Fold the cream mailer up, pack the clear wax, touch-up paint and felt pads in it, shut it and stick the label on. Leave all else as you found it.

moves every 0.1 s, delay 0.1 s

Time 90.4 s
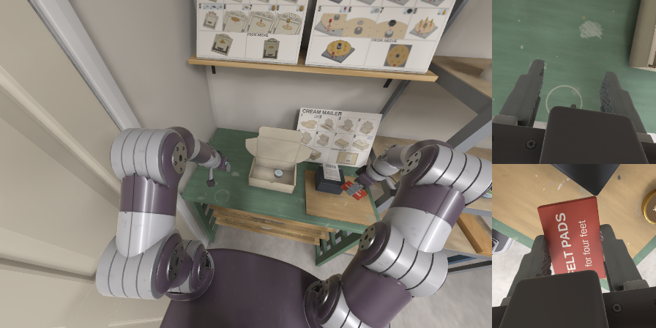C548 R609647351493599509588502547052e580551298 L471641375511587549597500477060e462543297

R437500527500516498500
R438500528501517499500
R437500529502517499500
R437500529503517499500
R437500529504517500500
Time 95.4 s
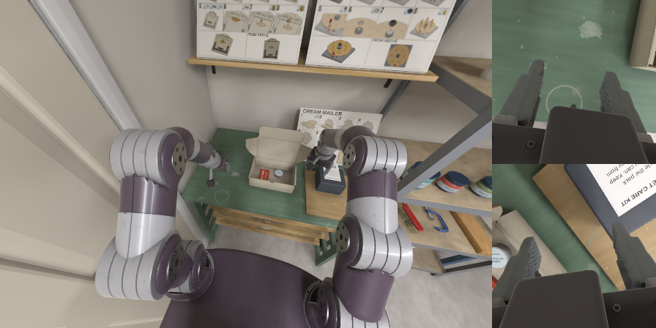C548 R592648375513598516575500434079e570557308 L471640375512587549597500477060e462543297

R567499483500515499500
R567499484500515499500
R567498484500514499500
R566500484500510499500
R563504484500506499503
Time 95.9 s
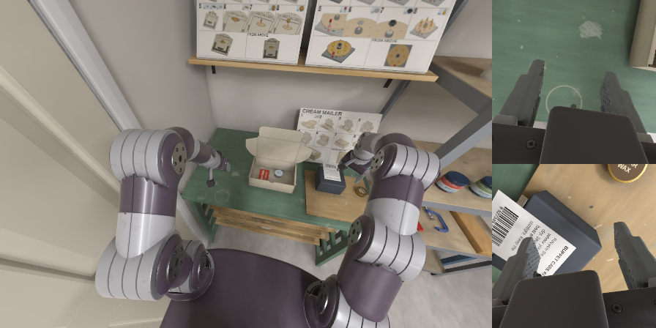C548 R626648367517598511556500417079e587564306 L471640375512587549597500477060e462543297

R551523487500503499500
R535538491
R517530495
hold
R500499499
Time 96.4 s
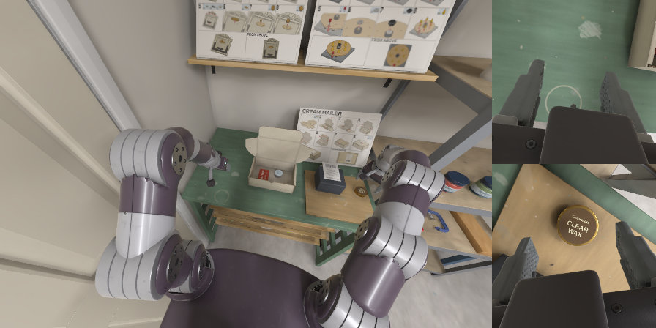C548 R645660363517598510553500415082e596575307 L471640375511587549597500477060e461543297

hold
hold
hold
hold
hold
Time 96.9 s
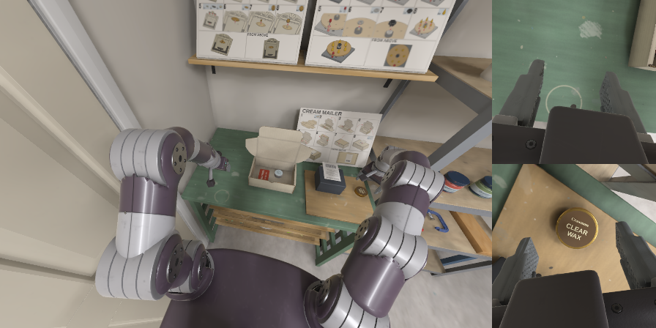C548 R646660363518598511553500415082e596575307 L471640375512587549597500477060e461543297

R498498499
hold
hold
hold
R500512498
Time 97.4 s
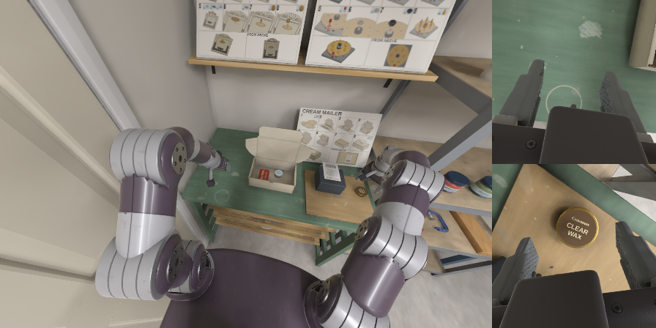C548 R646660363518598511553500415082e596575307 L471640375512587549597500477060e461543297

R500525497
R500530498
R500526499
R499519499
R499511499
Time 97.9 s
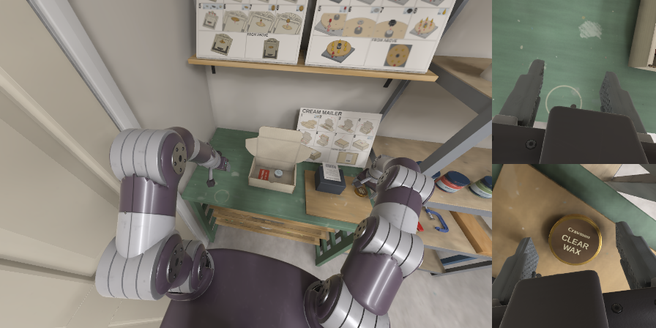C548 R646673362518598510553500415082e598583309 L471640375512587549597500477060e461543297

R499504499
hold
hold
R499499499500500500462
hold
hold
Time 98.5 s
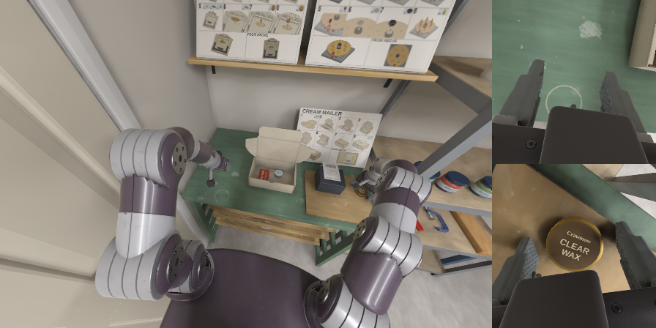C548 R646675362518598511553500415058e598583309 L471640375512587549597500477060e461543297

hold
hold
hold
R499471499
R498445500
R492434500500498500500
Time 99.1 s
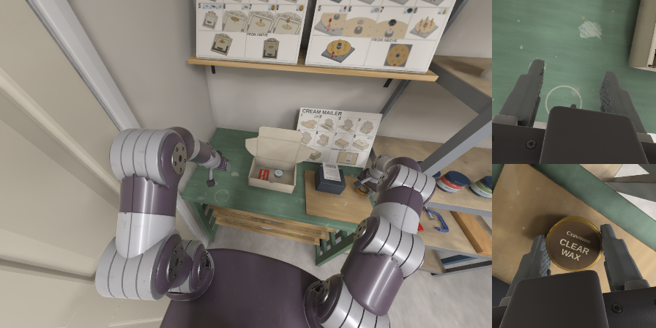C548 R645664362518598511553500415053e596576307 L471640375511587549597500477060e461543297

R482440501500495500500
R462460504500491501500
R444482507499488501500
R435495507499485500500
R432499508500484501500
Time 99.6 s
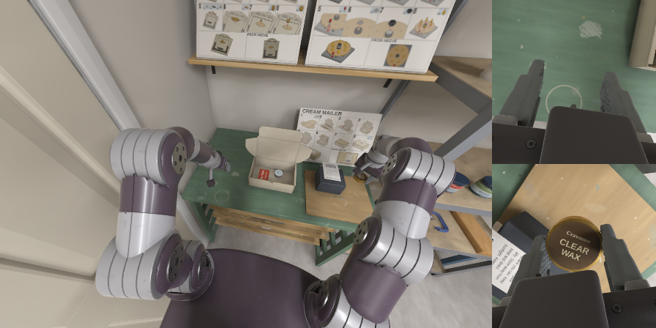C548 R625647365517598514567499426053e584560304 L471640375511587549597500477060e462543297

R432500507500484501500
R433500507499484501500
R433501507499483501500
R432501508500483501500
R432501507500482501500
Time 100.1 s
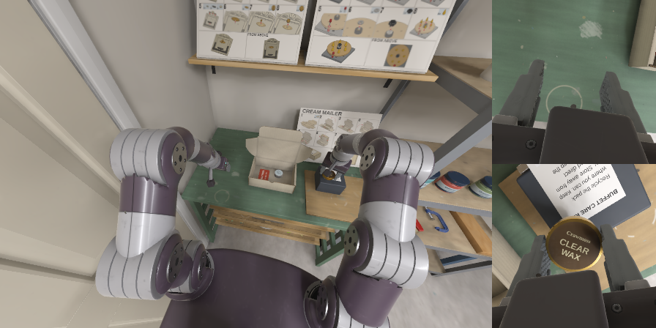C548 R590648370512598518586499449053e567553304 L471640375511587549597500477060e462543297

R433501507500482501500
R433501508500482501500
R433504509500483501500
R436510512500489501500
R443515515500495501500
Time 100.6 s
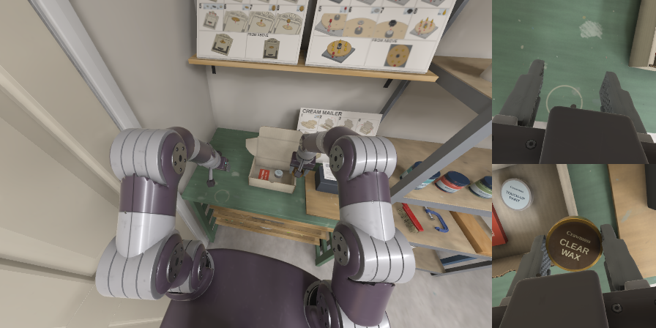C548 R555650376506598520597499475053e552555307 L471640375511587549597500477060e462543298

R464511511
R486503503
R498499499501499501500
hold
hold
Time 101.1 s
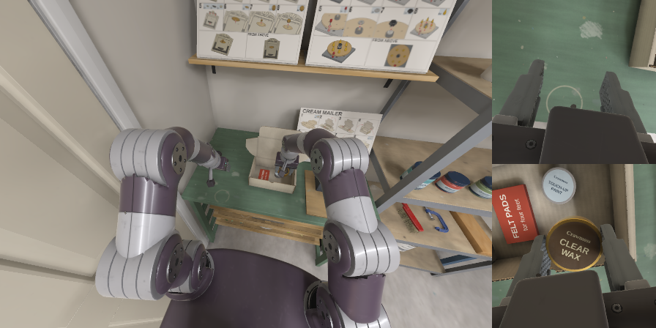C548 R546653379505598520597500477053e547558310 L471640375512587549597500477060e462543297

hold
hold
hold
R501500498
hold
hold
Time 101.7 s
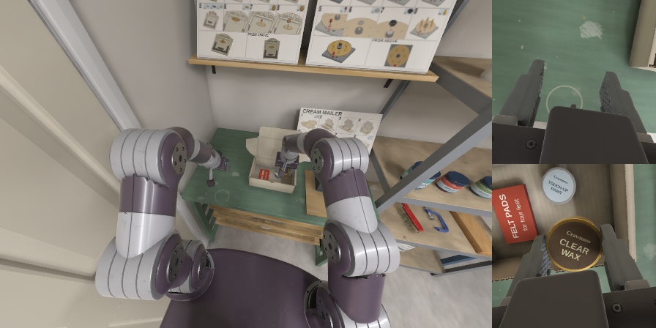C548 R546653379505598520597500477053e548558310 L471640375512587549597500477060e462543297

hold
R500521500
R500543500
R501549500
R501541500
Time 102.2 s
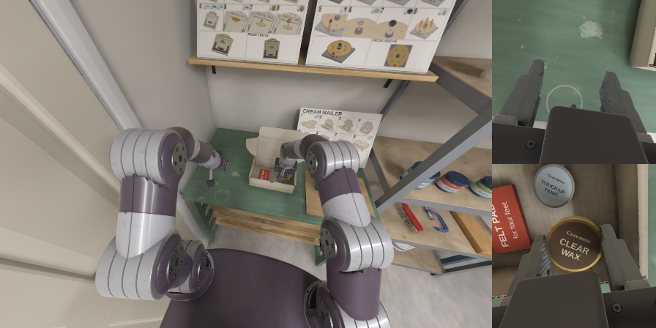C548 R547668379505598520597499477053e547566315 L471640375512587549597500477060e462543297

R500529498
R500517498
R500508499
R500504499500500500513
hold
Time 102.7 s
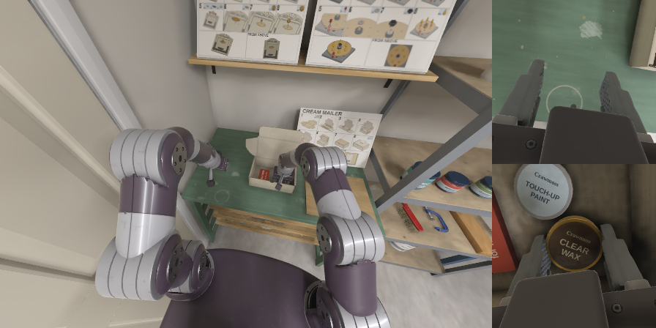C548 R547677379505598520597500477056e547572318 L471640375512587549597500477060e462543297

R500501499
hold
hold
hold
R500479498e500500501 L514487502503513505506e503494499
R500458496501500500497 L528476506506526510511e506490496
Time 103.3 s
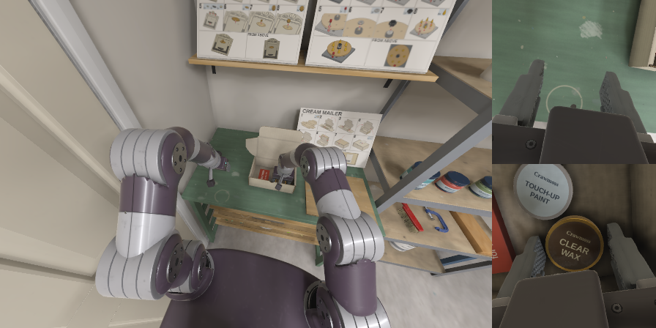C548 R547674379505598519597499477066e547571317 L473639376513586549595503470066e463542297

R500447495504499499500e502479487 L534470507507531512500e507489496
R503449496506498498486 L534470507508531513506
R515458503511498497500 L534472508509530513500
R530470510515500496473 L535471510509530513506
R542484516517502497500 L536473513509530513500
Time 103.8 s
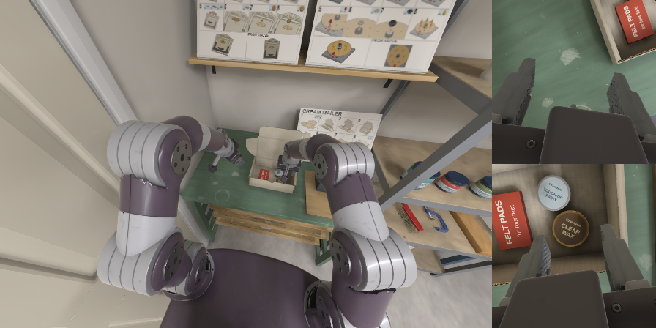C548 R553652380509593535598499479039e550556305 L491624381520583552561531427083e466538295

R544495517516502498500e519493502 L537476516510529514500e504502503
R529499511510501498500 L537479520511529514500
L537481523512528514500
L536484525513527515500
L537483526513527515503
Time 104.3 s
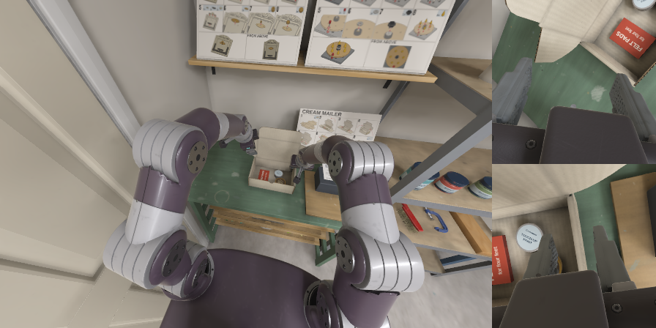C548 R565652385512587548597500477039e555556305 L510614392526579556506556418083e472541301

L538483527514527516500
L536485526514524515500
L523490516509515509500
hold
hold
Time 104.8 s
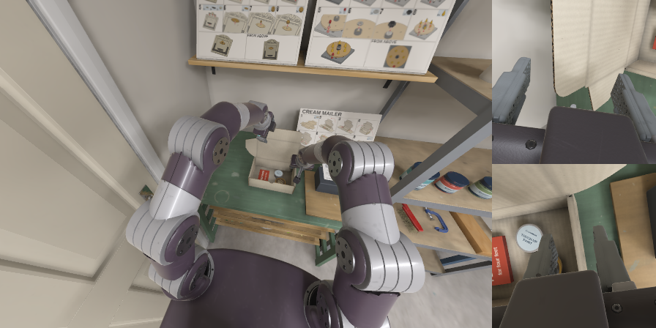C548 R564652385512587548597500477039e554556304 L524608402529575559467566433086e478545308

L498499499
hold
L500500500501500500500
hold
hold
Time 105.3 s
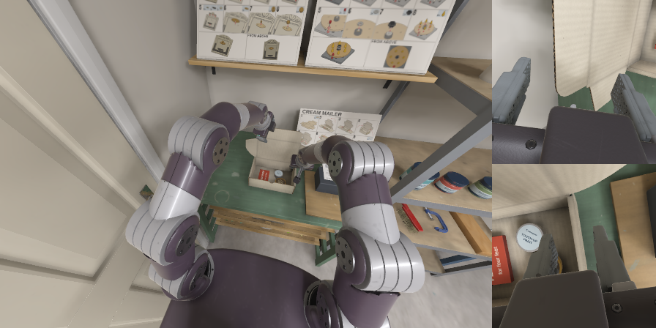C548 R565652385512587548597500477039e555556305 L524608403529574560467567433086e478545308

hold
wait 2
L500499500
hold
L500498500
L500499499
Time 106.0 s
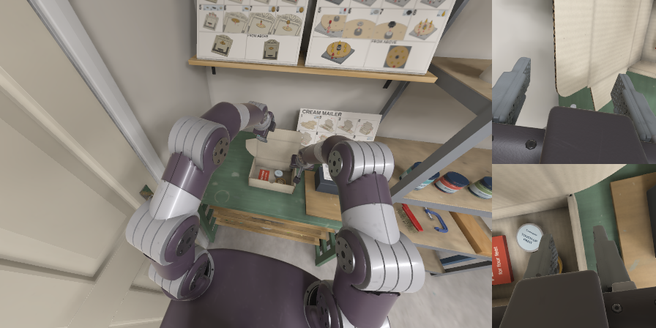C548 R565652385512587548597500477039e555556305 L524608403529574560467567433086e478545308

hold
R500502499
R501516500
R502531500500500500496
R501537501
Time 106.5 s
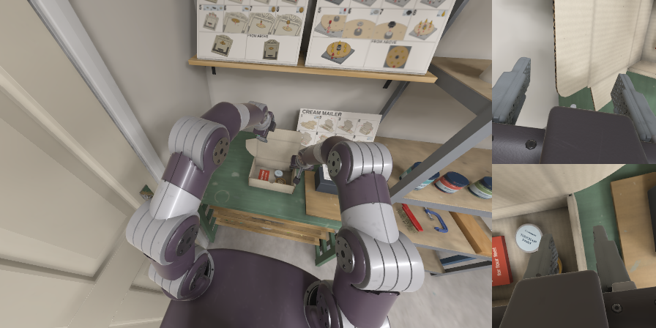C548 R565656385512587548597500477038e555560308 L524608403529574560467567433086e479545309

R500534502501500500496
R500525501
R500514499 L501501500
R500506498 L507515510
R500501499500500500468 L513530521500500500492
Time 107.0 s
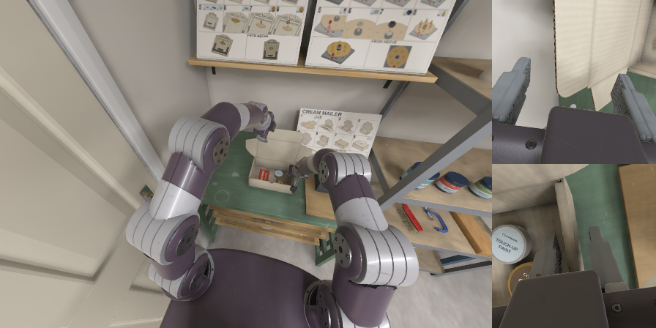C548 R565670386512587549597500477031e555570310 L525609404529574560467567433086e480547311

L514534524
R500500500 L510529520501500499488
L504517509505500498500
L499506498508500496496
L497500494511500494500
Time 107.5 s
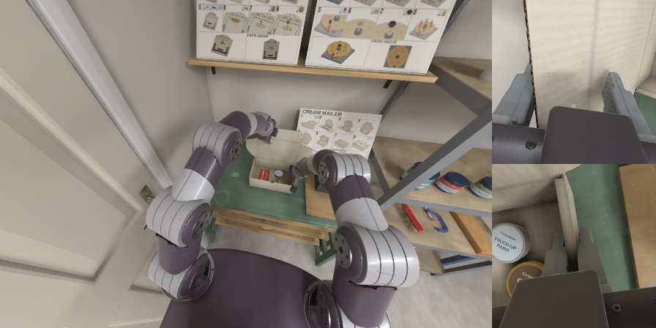C548 R565670386512586549597500477013e555570310 L530623413531571563468570436062e483555318

L497500495514500493497
L497500496516500493500
L497501496516500492496
L497501496516500492500
L497503496516500492496
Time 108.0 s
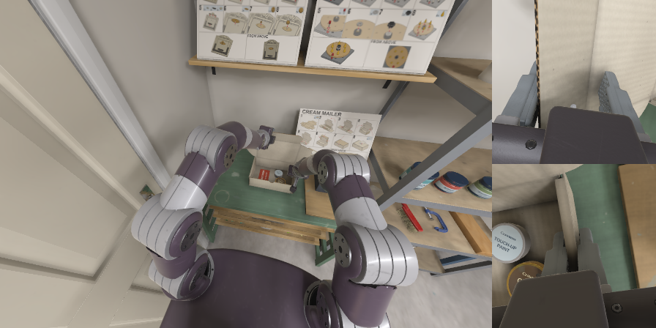C548 R565670386512586549597500476013e555570311 L529622411539547579479588457057e481556314

L496503496517500492500
L496505496517500492493
L496505496516500492500
L496506496516500492490
L497506497516500492500
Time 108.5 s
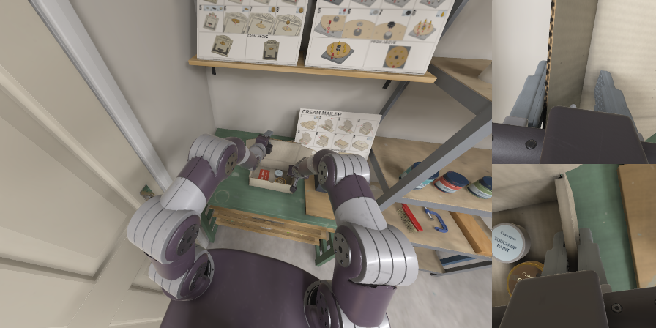C548 R565670386512586549597500476013e555570311 L528622408544515589493599486039e482564316

L497507497515500493483
L497509497509500495500
L498509497
L499505498
L499501499500500500523
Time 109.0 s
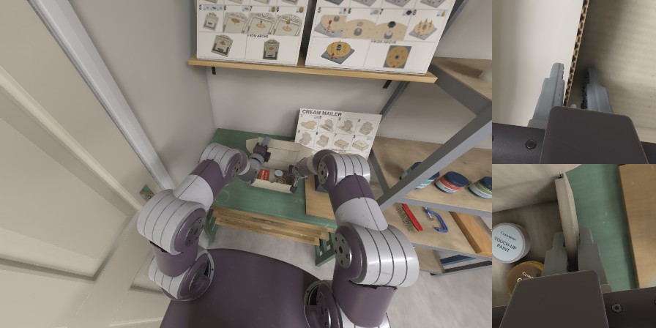C548 R565670386512586549597500476013e555570310 L527626407544497590501600502022e484572319

L500496500494500503500
L500490500487500506525
L501488499484501508500
L500489497483501508510
L494486487486500507500
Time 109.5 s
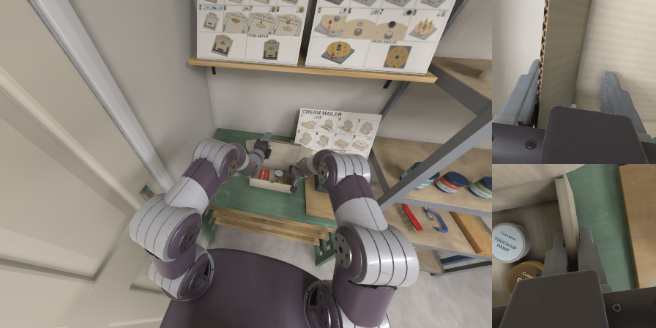C548 R565670386512586549597500476013e555570310 L527623407544517588492598484069e481560314

L488483475490500506500
L484480467491500505500
L484481468492500504500
L490488479495500502500
hold
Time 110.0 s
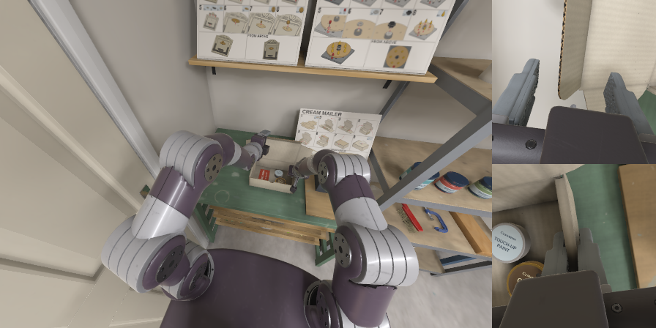C548 R566670386512586549597500476013e555570311 L521614394541536583484593468069e474547299

hold
L500499500
R499500499500500500523 L498499499500500498506
R499499499 L489502499497498487500
R499494498 L481507499494497474508
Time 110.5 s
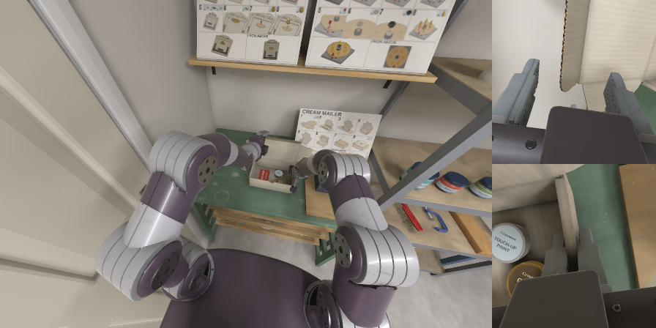C548 R565670386512586549597500477031e555570310 L520614393542536583487593466075e473547299

R498476494499499501500 L477511500491497469500
R497460490500497502500 L477512502488498468506
R498462492506493500500 L480513506486499471500e490507528
R498473497512489498500 L484513510484500473500
R499483500514490497500 L490511511486500479500
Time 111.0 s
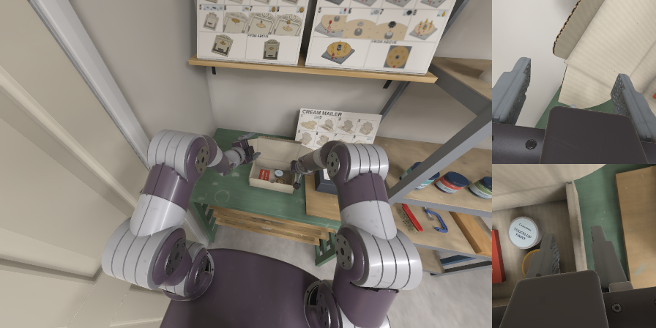C548 R565656383508584554599501484036e556558303 L509621395556527578536577448086e467551311

R500488499513493496500 L494508509488501485500
R501490498512496495500 L496506507490501489500
R501490498512496495500 L497505507490501489503
R500492498510496496500 L497505506492501491500
R501497499506498498500 L498503503496500495500
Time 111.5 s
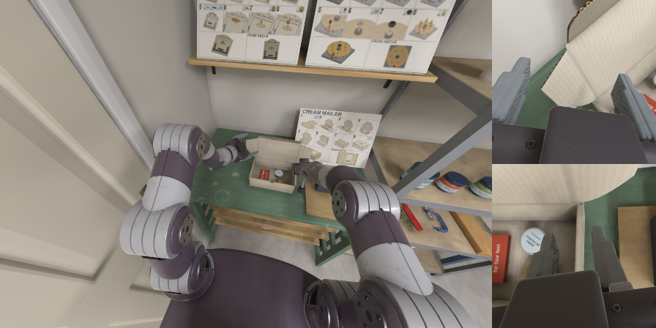C548 R565649384507568573600495495036e555571285 L506625400565527571552552433089e464555319

R501500499502500499500
L500499499500500500500
hold
hold
Re500500501
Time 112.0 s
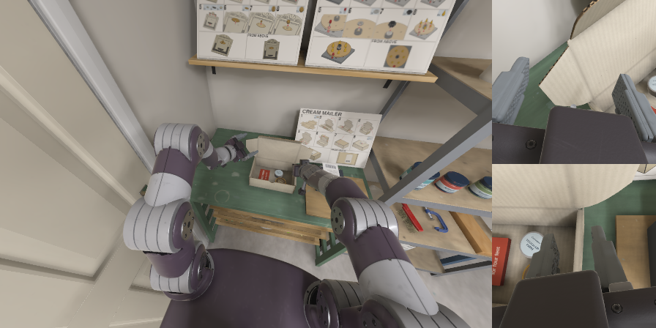C548 R565649384507565575600494496036e555573283 L505626401566527571553549431089e464555319

R501499499
Re500500501
R500499499e499501500
Re499501500
Re499500501
R501498499501500499507e500503498 L500500500499500499500
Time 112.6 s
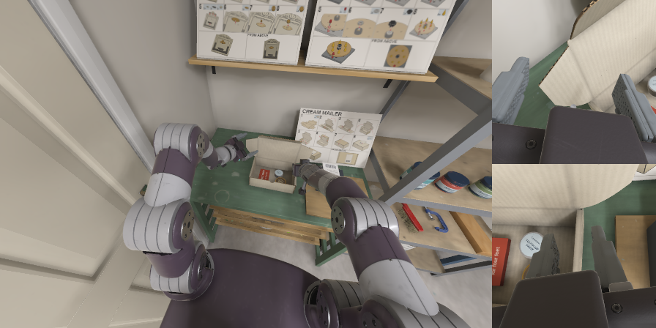C548 R565649384507565575600494496036e555573283 L505625401566527571553549431089e464555319

R503491500510498495500e501501495 L500505507490501492500
R506482502521495490514 L499510515480503484500
R516474506528491490500 L497513519474504482500
R520473505525486496515 L496514518473504483500
R512475506516476506500 L498508511482502490500
